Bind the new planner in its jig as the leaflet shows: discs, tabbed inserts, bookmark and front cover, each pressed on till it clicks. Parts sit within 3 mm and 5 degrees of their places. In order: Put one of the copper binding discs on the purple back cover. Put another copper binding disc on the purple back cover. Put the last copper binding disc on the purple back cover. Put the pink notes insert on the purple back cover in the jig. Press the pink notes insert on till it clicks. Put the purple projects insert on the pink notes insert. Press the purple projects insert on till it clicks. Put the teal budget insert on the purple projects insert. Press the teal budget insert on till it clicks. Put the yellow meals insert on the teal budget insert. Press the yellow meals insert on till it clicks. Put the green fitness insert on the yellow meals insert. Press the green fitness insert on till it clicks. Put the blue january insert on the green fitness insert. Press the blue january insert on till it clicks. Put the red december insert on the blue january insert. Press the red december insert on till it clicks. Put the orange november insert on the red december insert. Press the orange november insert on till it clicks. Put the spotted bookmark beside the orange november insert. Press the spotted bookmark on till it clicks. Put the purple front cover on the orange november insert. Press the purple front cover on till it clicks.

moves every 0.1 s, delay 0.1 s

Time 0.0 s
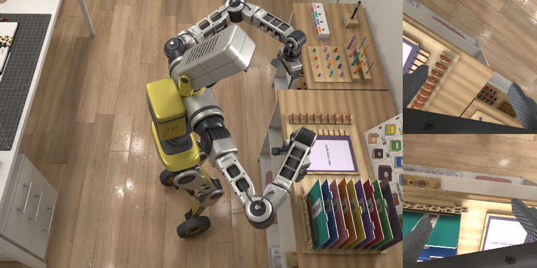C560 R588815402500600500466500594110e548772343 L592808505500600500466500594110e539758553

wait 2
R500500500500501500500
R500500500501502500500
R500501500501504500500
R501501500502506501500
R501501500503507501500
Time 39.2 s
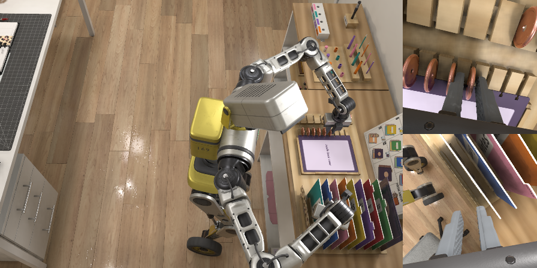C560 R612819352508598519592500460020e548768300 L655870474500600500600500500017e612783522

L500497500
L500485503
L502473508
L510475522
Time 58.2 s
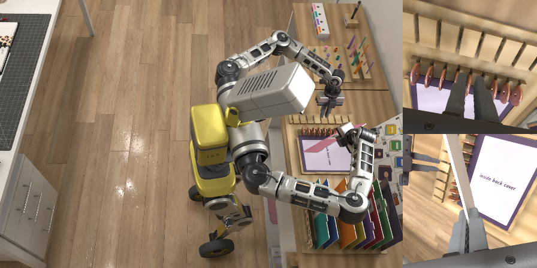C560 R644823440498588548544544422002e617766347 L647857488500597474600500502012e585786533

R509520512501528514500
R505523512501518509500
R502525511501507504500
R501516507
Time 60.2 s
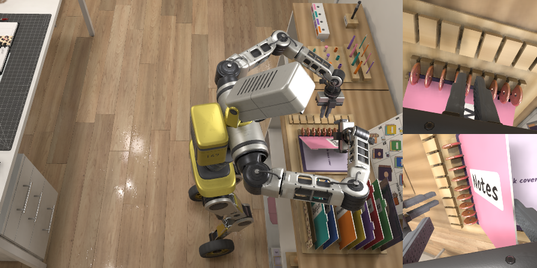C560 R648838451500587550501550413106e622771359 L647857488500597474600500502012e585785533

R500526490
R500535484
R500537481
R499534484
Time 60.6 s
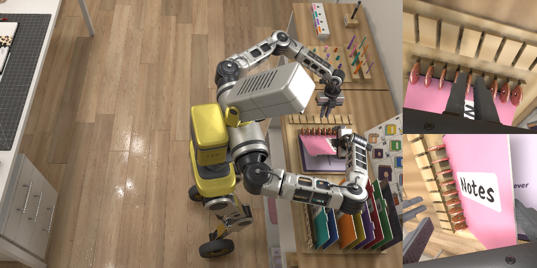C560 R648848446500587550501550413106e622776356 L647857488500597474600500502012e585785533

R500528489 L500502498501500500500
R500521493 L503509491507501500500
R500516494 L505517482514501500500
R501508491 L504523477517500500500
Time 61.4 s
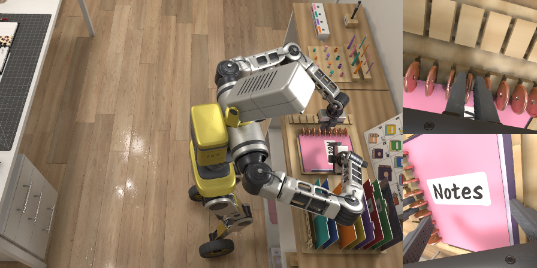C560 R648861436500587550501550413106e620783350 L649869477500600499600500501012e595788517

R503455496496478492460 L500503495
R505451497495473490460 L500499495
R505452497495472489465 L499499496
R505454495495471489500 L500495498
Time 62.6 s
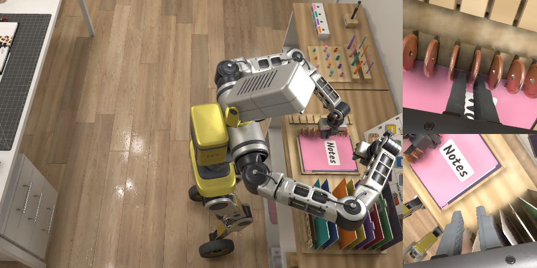C560 R656819411496596528593514467020e614765340 L649871468500600500600500501012e598788511

R513500452496474491500
R509501471497484494500
R505501490
R503501500499499500500
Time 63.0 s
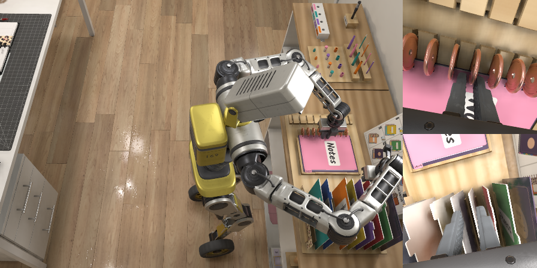C560 R660819391500598521600500500020e608767331 L649871467500600500600500501012e598789510

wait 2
R502501501
hold
R503501501
R504502502
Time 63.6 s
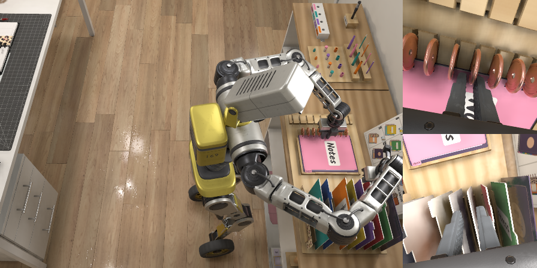C560 R660819391500598521600500501020e608767331 L649871467500600500600500501012e598789510

hold
R503501501
hold
hold
R501512486496500500500 L499498504
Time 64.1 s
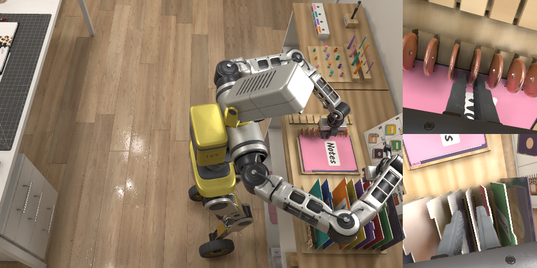C560 R661819392500598521600500501020e609767331 L649871467500600500600500501012e598789510

R501522471492500500500 L499482509499500500500
R499525465490500500500 L501469522493500499500
R497523466490500500500 L499467535486500500500
R498526468491500500500 L499478543483500500500
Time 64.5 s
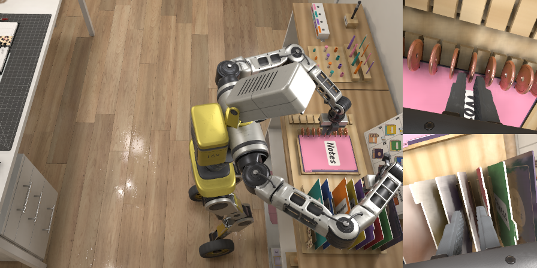C560 R661826382500599511600500501020e607769328 L649864472500600496600500501012e595785517

R500527471492500500500 L500487540484500500500
R500520480495500500500 L500494524490500500500
R500511490498500500480e498500498 L500498508
R500505496
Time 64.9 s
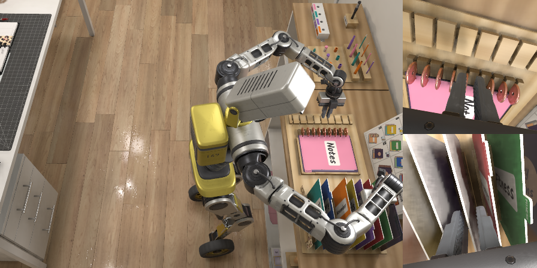C560 R661836370500600500600500501020e605772325 L648857488501597475600500501012e585785532

hold
hold
R501498499
R501479500
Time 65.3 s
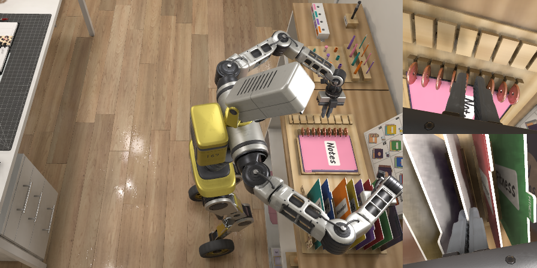C560 R661837369500600500600500500002e605772325 L648857488501597474600500501012e585785532

R501459506502500500500
R500458527506500499500 L500500501
R500470548510500499500
R500479560512500500500e514492519
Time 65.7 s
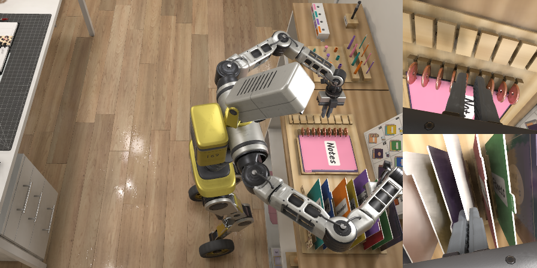C560 R661823377500600506600500500002e605768326 L648857488501597474600500501012e585785532

R500483564514500500500e515494521
R500483565514500500500e515496523
R500484564514500500500e515499524
R500485564514500500500e514499525
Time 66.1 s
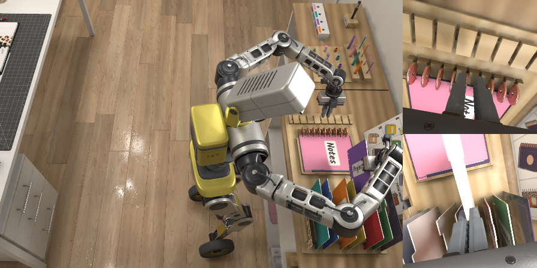C560 R661815404500597526600500500002e611765336 L648857488500597474600500501012e585785532

R499486562514502501500e513500525
R496494552511513505500e510500521
R493504538508523511500
R491511524505529515500
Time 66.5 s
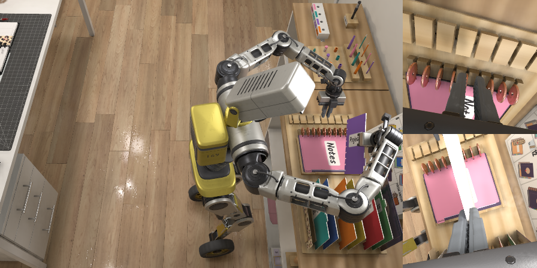C560 R659811429499591542599506488002e617765346 L649857488500597474600500501012e585785532

R491514515503531516500
R491514511502531516500
R491515510501530516500
R491515510501530516500
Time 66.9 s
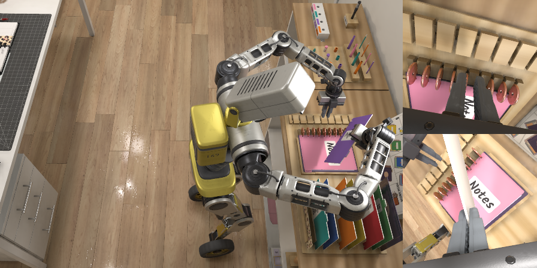C560 R655817436498588547579530447002e618766349 L648857488500597474600500501012e585785532

R492515511501531516500
R491515511501531517500e501496505
R491515511501530517500
R492516512501530516500
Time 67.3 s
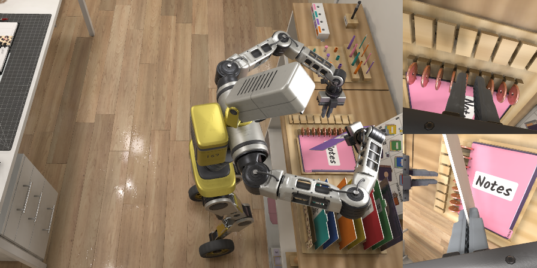C560 R651824440498587549538546419002e619766350 L649857488500597474600500501012e585785532

R493519512501528514500
R495523512501518509500
R497525511501507504500
R499516507500502501500
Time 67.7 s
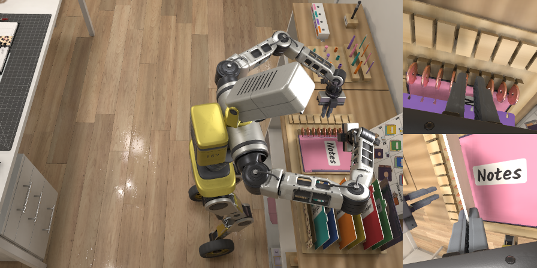C560 R649833446500587550502550413002e620766354 L648857488500597474600500501012e585785532

R500506502
hold
hold
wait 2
R499499499
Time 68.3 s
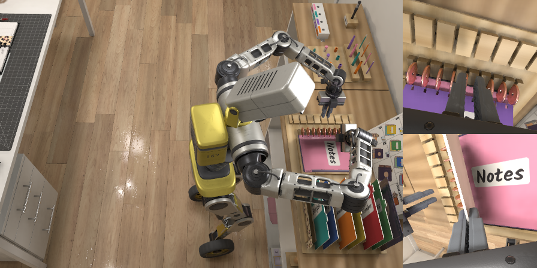C560 R649836447500587550501550413002e621768356 L649857488500597474600500501012e585785532

R498498499
hold
hold
R501501501500500501500
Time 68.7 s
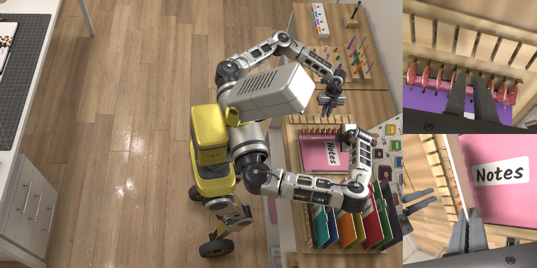C560 R648836447500587550501550413002e621768356 L648857488500597474600500501012e585785532

R503502503
R502503505
R500504507501501500500
R500504507
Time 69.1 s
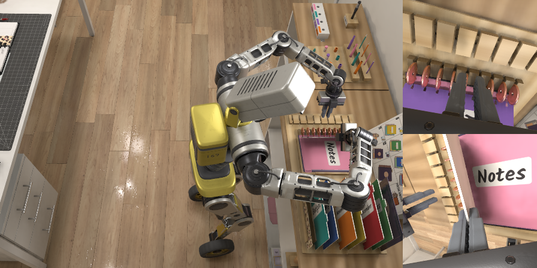C560 R649836448499587550500550413002e621769357 L649857488500597474600500501012e585785532

R500503507500500500540
R500502504500500500540
R500501502500500500540
R500500500500500500540
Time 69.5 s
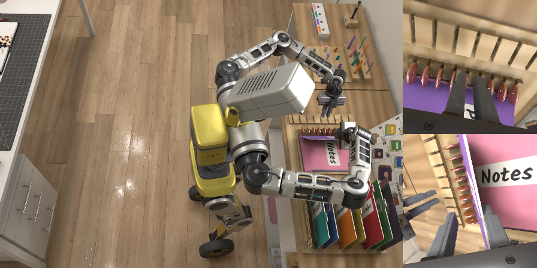C560 R649838451499586550500550414044e622770359 L649857488500597474600500501012e585785532

R500500500500500500540
R500500500500500500533
hold
hold
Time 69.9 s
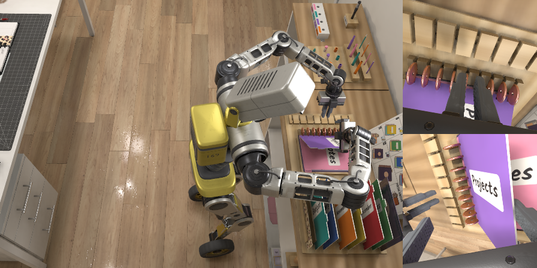C560 R649838451499586550500550414106e622770360 L648857488500597474600500501012e585785532

R500502499
R500513494
R500526488
R500534483
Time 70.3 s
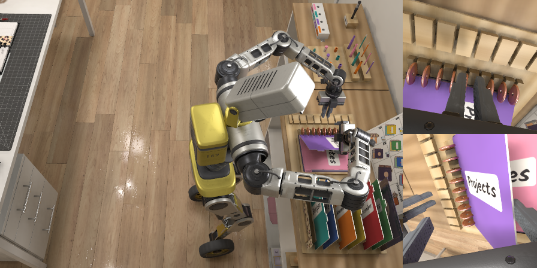C560 R649842449499587550500550413107e622771359 L648857488500597474600500501012e585785532

R500537482
R500534484
R500528489 L500502498501500500500
R500521493 L500509490507500500500
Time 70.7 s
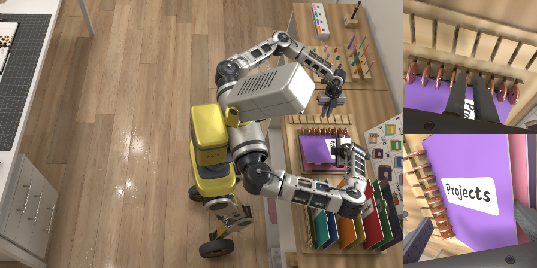C560 R649856442499586550500550414106e621779355 L649857488500597475600500501012e585785532

R500516494 L500518482514501500500
R500508491 L500524477517501500500
R500501488 L500526477516500500500
R500489488 L500523481510499500500
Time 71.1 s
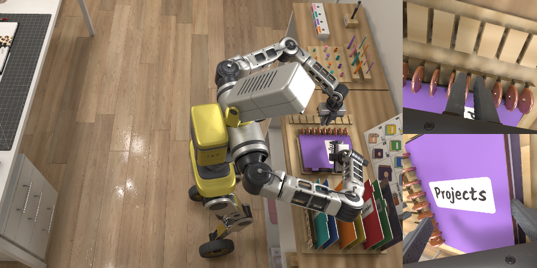C560 R649862438499586550500550414106e621783353 L648865480500600494600500500012e592785524

R499477489499498499460 L500517487
R494464493498488495460 L500510492
R489455496496477491460e496474493 L500503494
R487451497495471490460e496472496 L500500496
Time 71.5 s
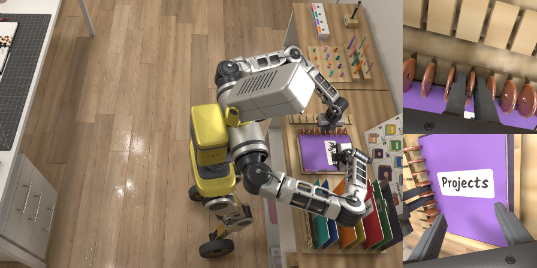C560 R647850434498587548513548413061e619778348 L648872475500600500600500501012e596789515

R487451497495470489471 L500498497
R486453494495471489500 L500493498
R485457490495471489500 L500488497
R482465481495471489500 L500491490
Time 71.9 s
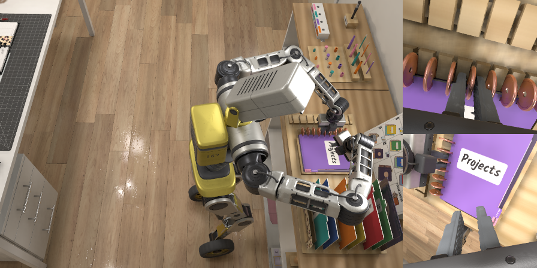C560 R641829432494592540557536426020e617766346 L649870473500600500600500501012e596788515

R480475471495471490500 L500498483
R478486460495472490500 L500505486
R477494453495473490500 L500510493
R476498451495473490500 L500513498
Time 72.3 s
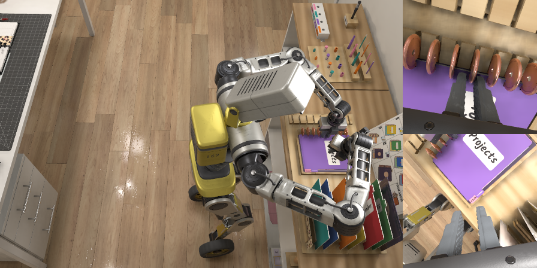C560 R632820418495595530587519455020e611762336 L649870468500600500600500501012e597788512

R476499450496474491500e468505463 L500514499
R477500450496475491500 L499515500
R480500454496476492500
R488501472497485495500 L499515500
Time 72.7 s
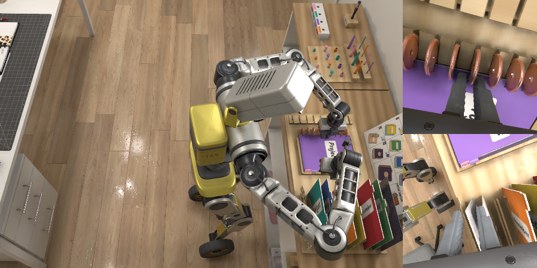C560 R621819396499597523600503492020e597764319 L649870468501600500600499501012e598789511

R497502490498495499500
hold
hold
hold
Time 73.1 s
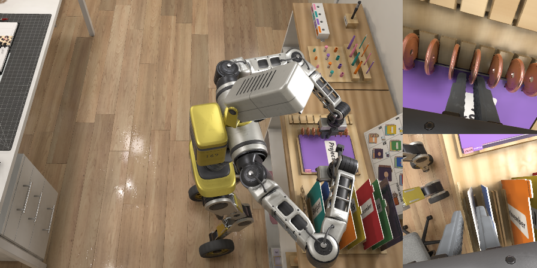C560 R619819391500598521600500501020e590767314 L649870468500600500600500501012e598789511

hold
R504501501
R505501501
R504501500
hold
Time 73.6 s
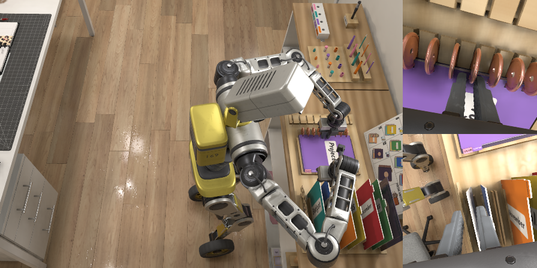C560 R620819391500598521600500500020e591767314 L649870467500600500600500501012e598789511

hold
R502511486496500500500 L499499503
R502521471492500500500 L499483508499500500500
R500524465490500500500 L501470523493500500500
R499523465490500500500 L500469537486501500500
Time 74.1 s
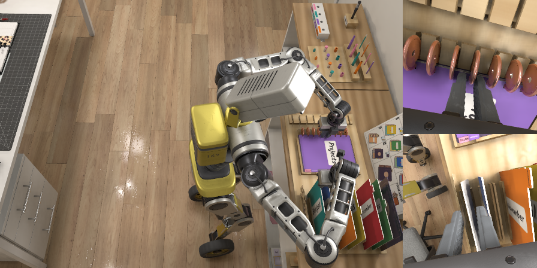C560 R621824385500599515600500500020e588770312 L649868469500600499600500501012e597787513

R500526467490500500500 L499479544483500500500
R500527471492500500500 L500488540483500500500
R499520480495500500500 L500494524490500500500
R500511490498500500480 L500498508497500500500
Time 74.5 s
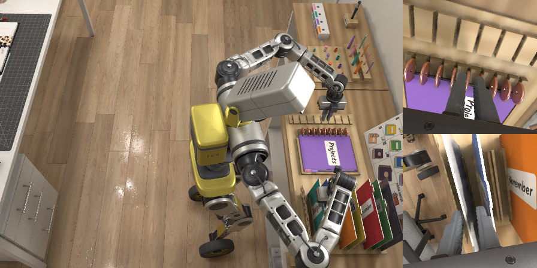C560 R620835371500600502600500500020e583774309 L648858486500597477600500501012e587786531

R501505496 L500500500
L500501500500500500500
hold
R501498499
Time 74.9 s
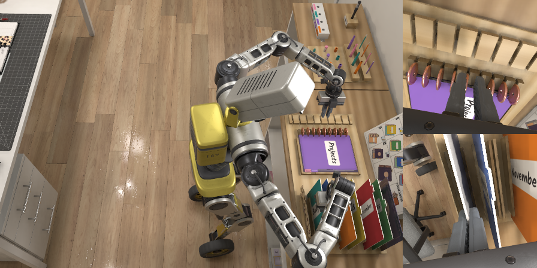C560 R620837369499600500600501500002e582775308 L648857488500597474600500501012e585786532

R502479500
R502459506501500499500
R501458527506500498500e511483508
R501469548510500498500e522479515
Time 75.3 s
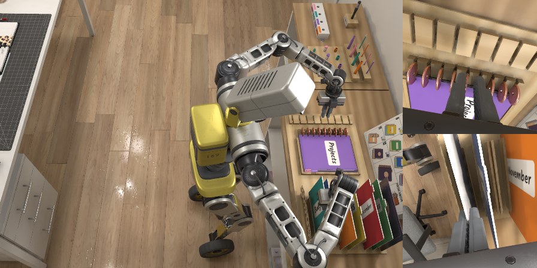C560 R620829369498600501600502500002e582774308 L648857488500597474600500501012e585786532

R500478560512500500500e529479520
R500482564514500500500e530484523
R500483566515500500500e530486526
R499484566515500500500e528486527
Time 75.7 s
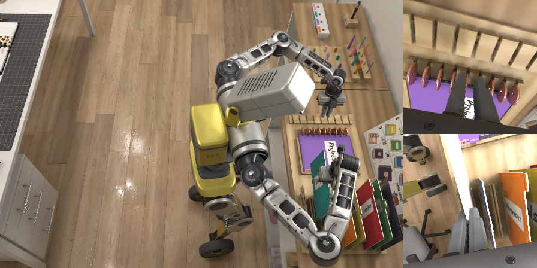C560 R620818393500599517600500500002e593765316 L648857488500597474600500501012e585786532

R500484566515500501500e527487530
R502485564515502501500e525490531
R508493553512512506500e522495529 L500500500
R515502540508523511500e518498525
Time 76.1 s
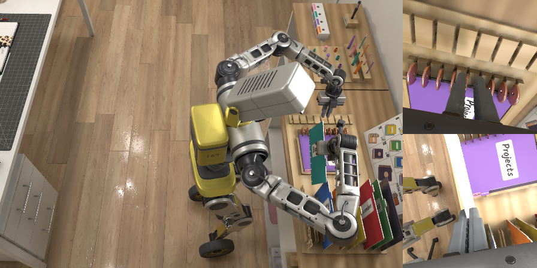C560 R621811421500593537600501499002e605760330 L648857488500597474600500501012e585786532

R521510526505529514500e514502520
R523513517503531516500e510504513
R523514512502532516500e509504513
R522515511502531516500e508504512
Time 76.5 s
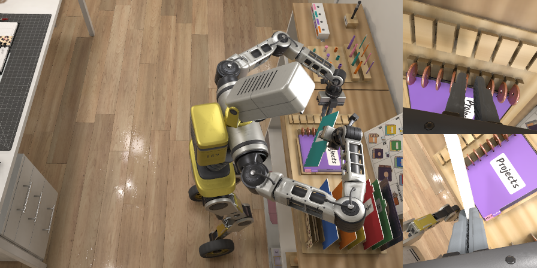C560 R628814433498589545590521462002e612760339 L648857488500597474600500501012e585786532

R522515511502531516500
R523515511502531516500
R523514511501531516500
R522514511501531516500
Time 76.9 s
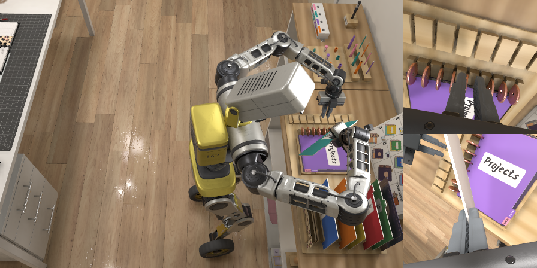C560 R638821438498588548555541427002e615762345 L648857488500597474600500501012e585786532

R521516512501530516500
R520519513501527514500
R513523513501517509500
R505524511501507503500
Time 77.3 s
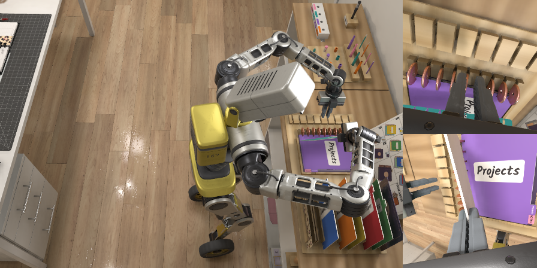C560 R648828444499587549508549413002e619765352 L648857488500597474600500501012e585786532

R501516506
R500506502500501500500
hold
R500499500
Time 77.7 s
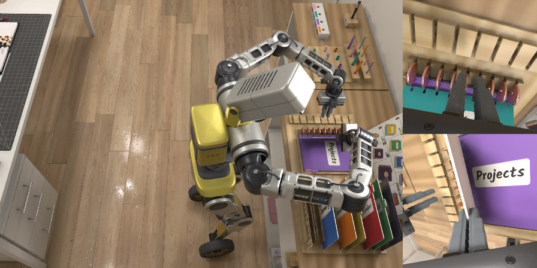C560 R649835447500587550500550413002e621768356 L648857488500597474600500501012e585786532

hold
hold
R499499500
R498498500
hold
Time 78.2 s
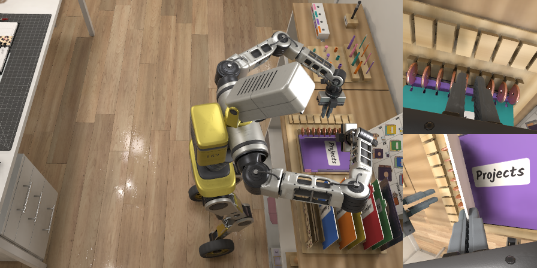C560 R649835447500587550500550413002e621768356 L648857488500597474600500501012e585786532

hold
hold
R500501503500500499500e500496503
R499503507500501498500
R499504509
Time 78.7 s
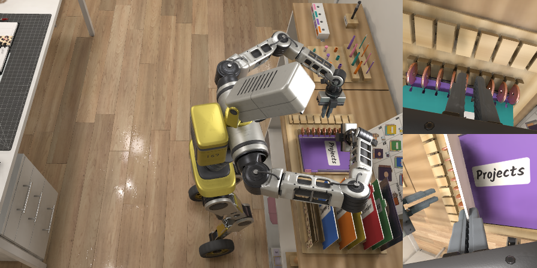C560 R649835447500587550500550413002e621767356 L648857488500597474600500501012e585786532

R500504508500500500540
R500502504500500500540
R499500502500500500540
R500500500500500500540
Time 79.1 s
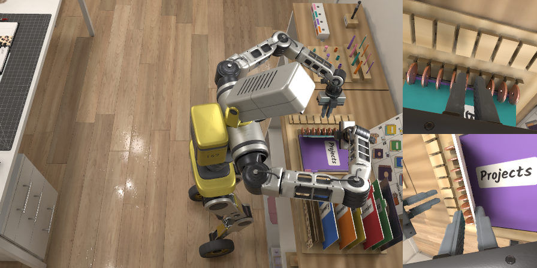C560 R648836450502587550500550413031e621767359 L648857488500597474600500501012e585786532

R500500500501500500540
R500500500501500500535
R500500500500500500500
hold
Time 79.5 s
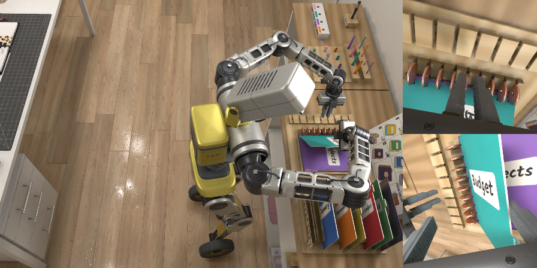C560 R648836450502586550500550414106e621767359 L648857488500597474600500501012e585786532

R500503499
R500514494
R500527489
R500535484
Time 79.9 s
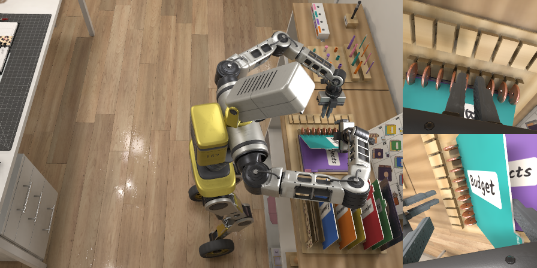C560 R648839449502587550500550413106e621768359 L648857488500597474600500501012e585786532

R500538481
R500534484
R500529489 L500501499501500500500
R500522493 L500508491507500500500
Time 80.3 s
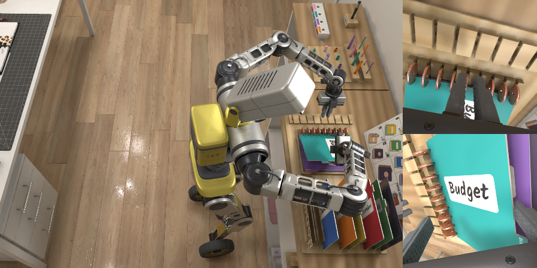C560 R648854442502586550500550414106e621776355 L648857488500597474600500501012e585786532

R500515494 L500516481514500500500e518495477
R501508491 L500522475517500500500e524498467
R500501488 L501525477516500500500e521501465
R500490487 L500523482510500500500e514506473
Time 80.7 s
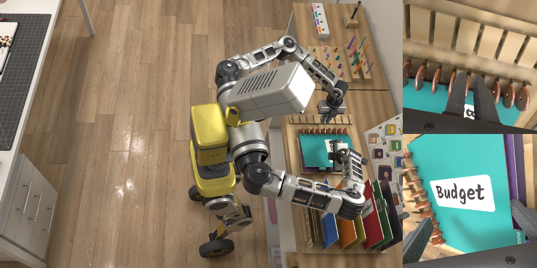C560 R648861439502586550500550414106e621780353 L648863481500600491600500501012e592785524

R500477489499498499460 L500517486e507508484
R500466493498488496460 L500510491e503508493
R501457497496478492460 L500503494e502503496
R501453498495473490460 L500500496
